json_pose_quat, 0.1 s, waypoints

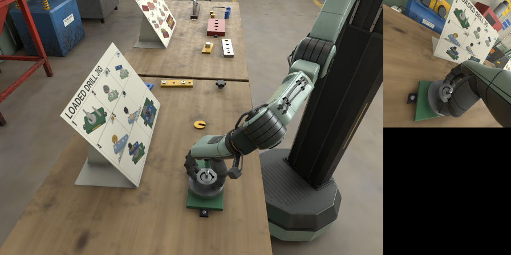R 740 206 55, 0 0 -100, 45 -90 0, 52, tips 19 19 149, 31 89 150, 8 90 150, -14 52 67. Base. Camera 1001 608 649, -36 -67 -65, -88 47 0
{"arm": {"position": [0.740, 0.206, 0.055], "rotation": [0.000, -0.973, -0.229, 0.002], "gripper": 0.052, "thumb": [0.019, 0.019, 0.149], "index": [0.031, 0.089, 0.150], "middle": [0.008, 0.090, 0.150], "ring": [-0.014, 0.052, 0.067]}, "base": [0.000, 0.000, 0.000]}

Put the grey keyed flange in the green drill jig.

{"arm": {"position": [0.738, 0.206, 0.076], "rotation": [-0.002, -0.973, -0.229, 0.000], "gripper": 0.065, "thumb": [0.019, 0.012, 0.149], "index": [0.031, 0.099, 0.150], "middle": [0.008, 0.099, 0.150], "ring": [-0.014, 0.050, 0.072]}}
